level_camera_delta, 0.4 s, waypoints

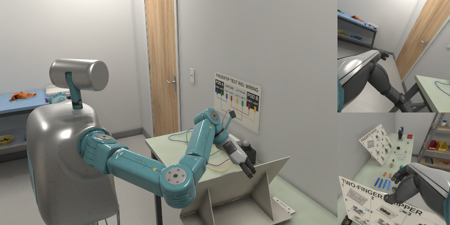R 252 541 883, 48 79 39, 30 27 -92, 48, tips 15 16 125, 21 79 125, 4 80 125. L -384 735 1561, 77 42 47, 52 0 -85, 96, tips 15 36 106, 21 -129 107, 4 -130 108. Base. Camera 849, -2 35 94, 100 4 0

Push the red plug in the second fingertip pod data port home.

R500507501500500500494t500502500i500495500m500495500 L500500500t500500500i500500501m500500500 B500501500
